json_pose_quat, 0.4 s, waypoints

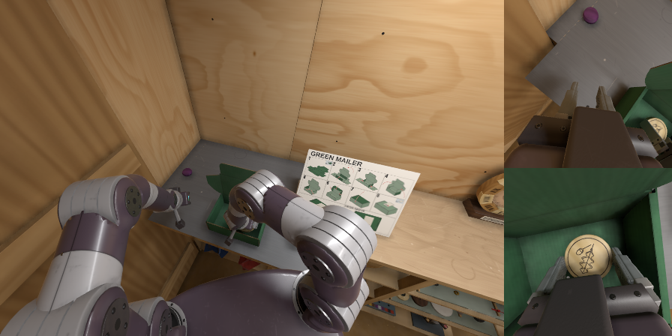R 406 -62 926, 35 -20 -91, -50 -87 0, 86. L 501 188 1036, 56 0 -83, 0 -100 0, 36. Base. Camera 20 -14 1720, 65 -13 -75, -19 -98 0
{"right": {"position": [0.406, -0.062, 0.926], "rotation": [0.052, 0.945, -0.253, 0.202], "gripper": 0.086}, "left": {"position": [0.501, 0.188, 1.036], "rotation": [0.002, 0.957, 0.000, 0.290], "gripper": 0.036}, "base": [0.000, 0.000, 0.000]}

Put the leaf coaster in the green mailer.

{"right": {"position": [0.406, -0.061, 0.926], "gripper": 0.094}}
